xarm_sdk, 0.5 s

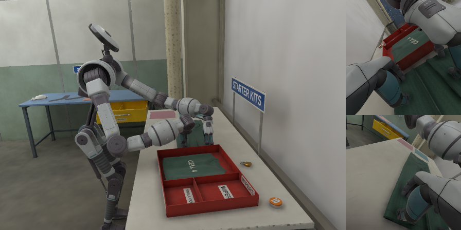R 602 -250 827, -1 2 -100, 6 100 2, 44, tips 21 26 153, 30 90 155, 6 90 154. L 769 -244 826, 0 -2 -100, -5 100 -2, 44, tips 21 -26 153, 30 -90 155, 6 -90 154. Base. Camera 495 -1812 1539, 2 96 -29, 100 -4 -4
right.set_servo_cartesian([601.9, -250.4, 827.0, 178.9, -0.4, 176.7])
right.set_gripper_position(313)
right.move_thumb(21.2, 26.0, 153.1)
right.move_index(29.7, 90.1, 154.7)
right.move_middle(5.7, 90.2, 154.4)
left.set_servo_cartesian([768.5, -243.7, 825.6, -178.7, -0.1, -177.0])
left.set_gripper_position(311)
left.move_thumb(21.4, -26.1, 153.3)
left.move_index(29.8, -90.0, 154.9)
left.move_middle(6.1, -90.0, 154.4)
base.move(0.0, 0.0, 0.0)

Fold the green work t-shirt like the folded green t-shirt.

right.set_servo_cartesian([601.7, -250.3, 822.4, 178.9, -0.4, 176.7])
right.set_gripper_position(315)
right.move_thumb(21.5, 26.2, 153.1)
right.move_index(29.7, 89.7, 154.6)
right.move_middle(5.7, 89.8, 154.3)
left.set_servo_cartesian([768.4, -243.8, 823.3, -178.7, -0.2, -176.9])
left.set_gripper_position(319)
left.move_thumb(21.5, -26.0, 153.3)
left.move_index(29.8, -90.9, 153.8)
left.move_middle(6.2, -89.6, 154.4)
base.move(-0.1, 0.0, 0.0)
